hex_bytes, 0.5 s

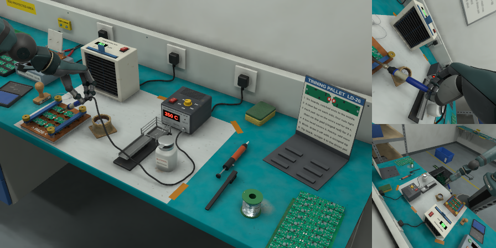R -293 740 1127, 32 93 -20, 67 -7 74, 6, tips 16 35 124, 24 56 125, 7 56 125. Base. Camera 917, 0 60 80, 100 0 0

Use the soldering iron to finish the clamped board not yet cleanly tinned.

94175A8E6857869803FFF800800800800800800800800800800800800
